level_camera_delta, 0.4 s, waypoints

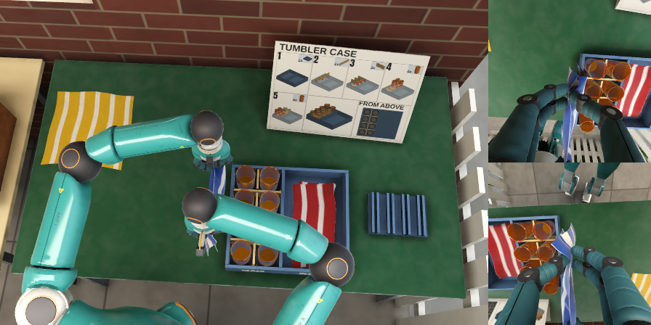R -99 1228 261, 0 100 -1, -100 0 5, 0, tips 0 -7 145, 12 10 147, -12 9 147. L -89 1231 435, 0 100 0, 100 0 -4, 0, tips 0 7 145, 12 -9 146, -12 -9 146. Base. Camera 1461, -1 94 34, 100 1 0

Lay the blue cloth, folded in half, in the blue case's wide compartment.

R500501499500500500500t500522487i500481491m500481491 L500501501500499501500t500480488i500518491m500515492 B527436501
